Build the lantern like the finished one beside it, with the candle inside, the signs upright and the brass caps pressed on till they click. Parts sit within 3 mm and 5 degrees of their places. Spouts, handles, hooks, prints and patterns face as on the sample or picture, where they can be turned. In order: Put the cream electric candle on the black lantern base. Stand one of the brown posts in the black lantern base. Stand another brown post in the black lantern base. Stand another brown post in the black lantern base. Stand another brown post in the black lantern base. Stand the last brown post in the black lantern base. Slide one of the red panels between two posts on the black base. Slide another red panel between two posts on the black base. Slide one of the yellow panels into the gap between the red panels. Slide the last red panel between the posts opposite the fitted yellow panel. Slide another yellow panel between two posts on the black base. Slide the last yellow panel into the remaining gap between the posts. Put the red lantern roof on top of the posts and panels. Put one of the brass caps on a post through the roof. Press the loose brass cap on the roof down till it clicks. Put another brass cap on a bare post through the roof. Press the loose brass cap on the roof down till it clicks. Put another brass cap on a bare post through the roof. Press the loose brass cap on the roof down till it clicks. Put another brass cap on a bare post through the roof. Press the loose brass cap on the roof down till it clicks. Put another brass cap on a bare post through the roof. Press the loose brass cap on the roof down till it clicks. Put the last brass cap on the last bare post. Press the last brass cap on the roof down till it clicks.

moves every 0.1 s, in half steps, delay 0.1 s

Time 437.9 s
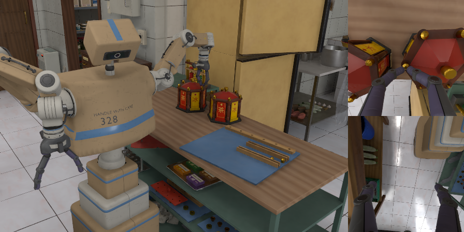C523 R415648482500600500574500568126t500426646i500574647e365559502 L551651746500600500434500575003t500509646i500490647e519576696

Lt500497499i500506498
L497502501t500485492i500523488
L497508501t500480489i500530482
L497514498t500487494i500520490
L497518498t500492497i500513494
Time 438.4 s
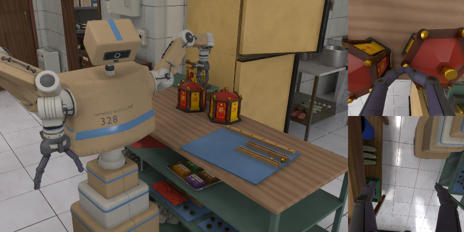C523 R415648482500600500574500568126t500426646i500574647e365558502 L551651746500600500434500575000t500505645i500494646e519576697

L500524500t500495498i500509496
L501528503
L502528501i500509497
hold
hold
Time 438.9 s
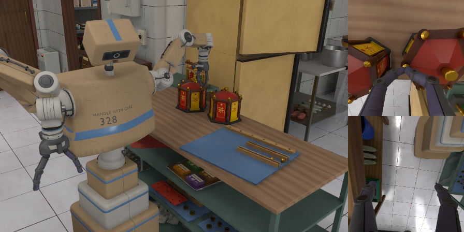C523 R414648481500600500574500568126t500426646i500574647e365558502 L551652746501600501434500575000t500504645i500492646e518577697

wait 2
L500510500t500498499i500508497
L500498500t500504500i500501499
L501498503t500512501i500492500
L499500502t500514501i500489500
L498504499
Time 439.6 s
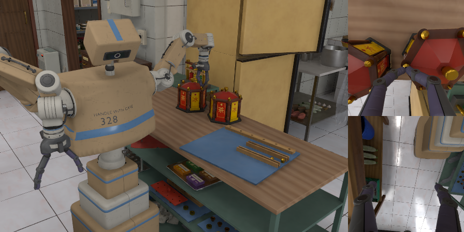C523 R415648482500600500574500568126t500426646i500574647e365559502 L551652746500600500434500575000t500509645i500492646e518576697

L497506498i500494501
L496508499
L497508501
L497508501
L497506501
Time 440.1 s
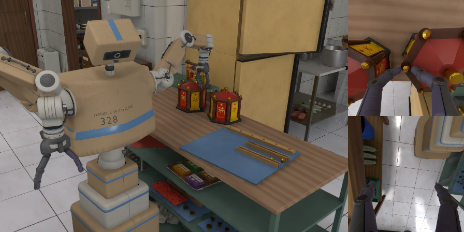C523 R415648482500600500574500568126t500426646i500574647e365558502 L551654746500600500434500575021t500519646i500482647e518577698

L497504501
Lt500501501
hold
Lt500502502
Lt500499502i500503500
Lt500500501i500504499
Li500504499
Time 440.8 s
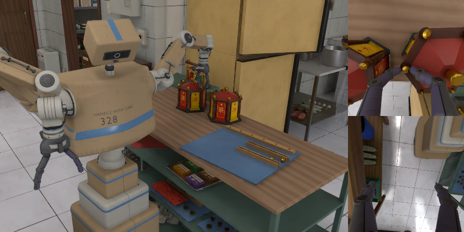C523 R415648482500600500574500568126t500426646i500574647e365558502 L551655746500600501434500575016t500516646i500483647e518578698

Lt500499500i500505499
L498502499t500500501i500501500
L498498499t500499500i500503499
L498494499
L497490501
L497488501t500497499
L496490499
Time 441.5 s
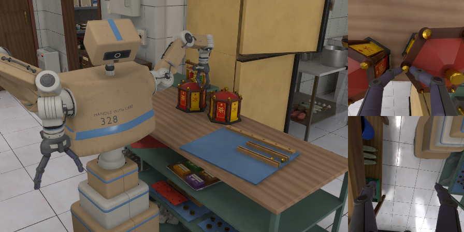C523 R415648482500600500574500568126t500426646i500574647e365559502 L551654746500600500434500575014t500516646i500485646e518578698

hold
hold
Lt500499500
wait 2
L498480499i500501500
L498460499t500500499i500500501
L497432501t500507500i500493500
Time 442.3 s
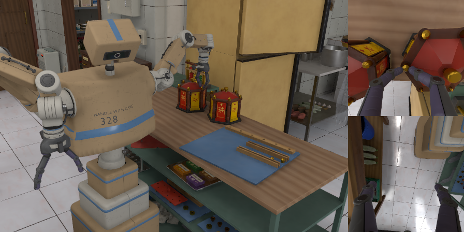C523 R415648482500600500574500568126t500426646i500574647e365559502 L551652746500600500434500575011t500514646i500486646e518577697

L497414501t500509500i500492500
L497426501t500508501
L497450501i500496501
L497476501
L496490499
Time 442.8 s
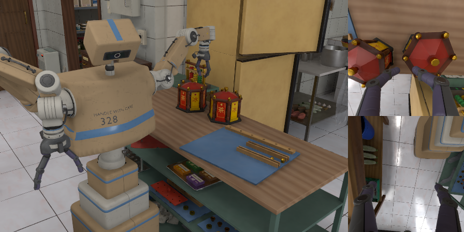C523 R415648482500600500574500568126t500426646i500574647e365559502 L551635746500600500434500575026t500522646i500479646e523572691

Li500499500
hold
B501500500
B505499500
B514498500
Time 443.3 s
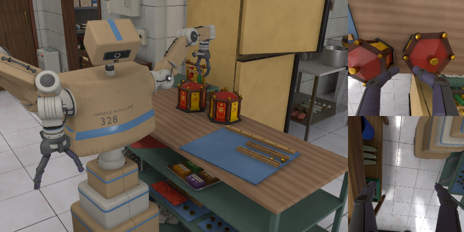C523 R415648482500600500574500568126t500426646i500574647e365559502 L551634746500600500434500575028t500523646i500477647e523572691

B524497500
B533496500
B540495500
B546495500
B548495500
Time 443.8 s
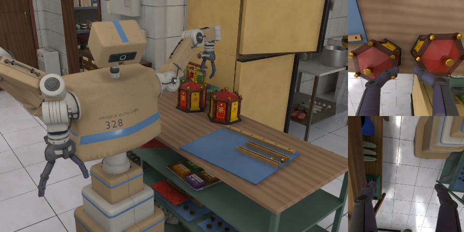C523 R423648470500600500574500568126t500426646i500574647e374559490 L559634734500600500434500575028t500523646i500477647e532572679

B549494501
B549494501
B544495500
B539495500
B530496500
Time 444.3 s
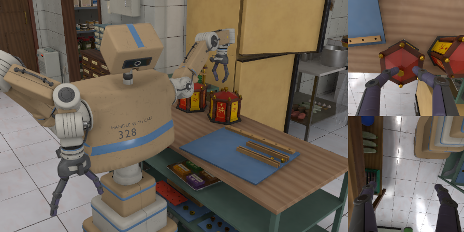C523 R439648449500600500574500568126t500426646i500574647e389559469 L574634713500600500434500575028t500523646i500477647e547572658

B523497500
B512499500
hold
hold
hold
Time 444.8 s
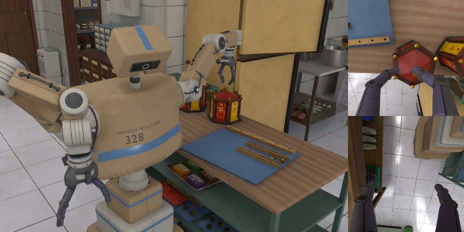C523 R445648441500600500574500568126t500426646i500574647e394559461 L580634705500600500434500575028t500523646i500477647e552572650

hold
hold
hold
hold
L503502485
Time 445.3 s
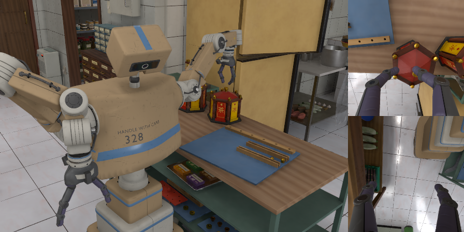C523 R445648441500600500574500568126t500426646i500574647e395559461 L580634705500600500434500575028t500523646i500477647e553572650

L512510464500498500500
L522518438500496500500
L531526417500496500500
L536528406498496499500
L537530402498496499500
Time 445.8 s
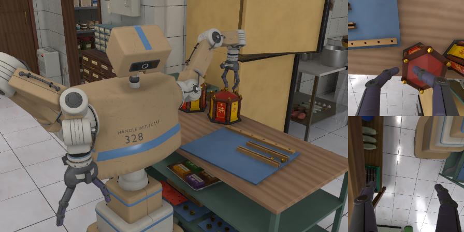C523 R445648441500600500574500568126t500426646i500574647e395559461 L585639693500600501433499574028t500523646i500477647e547567649

L537530402500496500500
L539532401498494499500
L539532401498494499500
L537532405498496499500
L538532400498496499500e532508492
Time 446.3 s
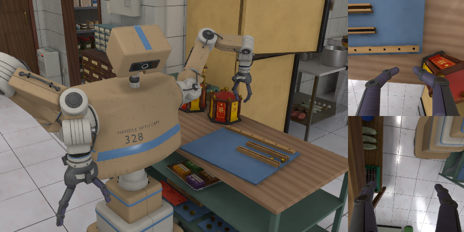C523 R445648441500600500574500568126t500426646i500574647e395558461 L597648667500600501429499571028t500523646i500477647e544569653

L538532400497494501500e541504482
L537532402497494501500e548512482
L538534400498496499500e554522483
L538532400498496499500e558526478
L538532403498494499500e562528472
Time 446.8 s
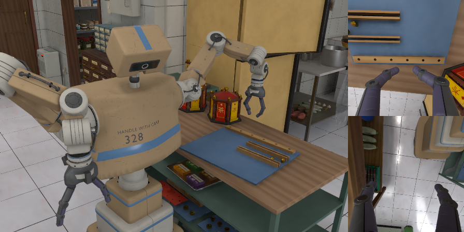C523 R445648441500600500574500568126t500426646i500574647e395558461 L608658640500600501426499568028t500523646i500477647e556573649

L538532403498494499500e565530464
L539530401498496499500e564528454
L538530403498496499500e562524443
L539532401498494499500e558516431
L538532403497494498500
